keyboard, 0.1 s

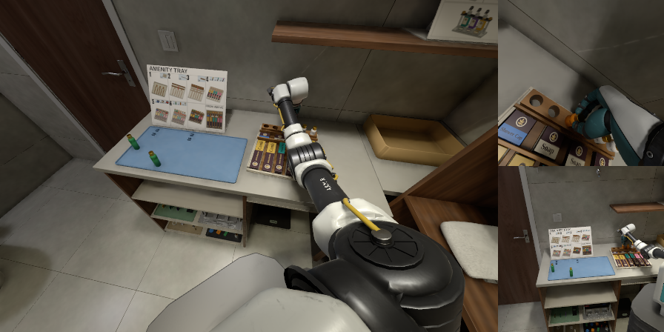R 196 481 719, -2 100 -6, 24 6 97, 12, tips 15 32 125, 22 60 124, 4 59 123, -10 40 66, -22 39 59. Base. Head -32 47. Camera 579, 2 76 65, 100 -2 0

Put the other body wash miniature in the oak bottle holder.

> a1 f1 x12
